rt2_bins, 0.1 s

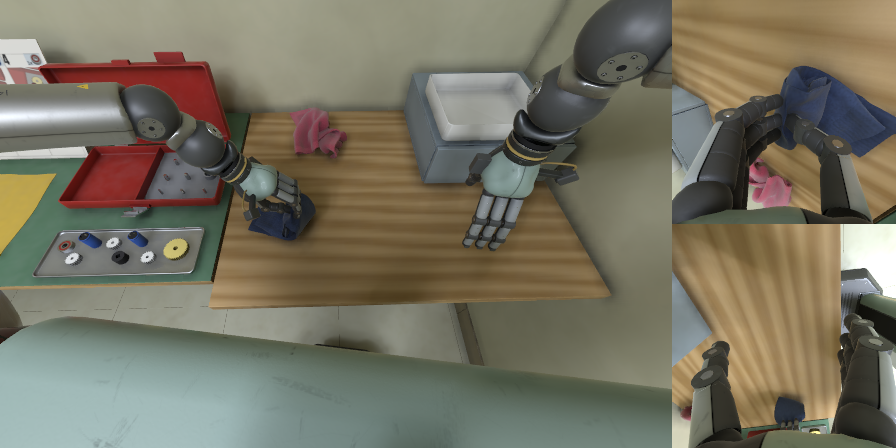R 448 -232 164, 1 1 -100, -100 3 -1, 126, tips 0 -76 145, 23 74 147, 0 73 147, -23 74 147. L 468 153 83, 11 -51 -85, -15 84 -52, 1, tips 0 10 144, 23 -10 147, 0 -8 145, -23 -9 147. Base. Camera 123 8 585, 52 6 -85, 11 -99 0

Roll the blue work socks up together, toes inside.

0 128 128 128 128 128 128 0 128 128 128 128 128 128 128 128 128 128 128 128 128 136 124 117 126 143 255 128 128 128 128 128 128 128 128 128 128 128 128 128 128 128
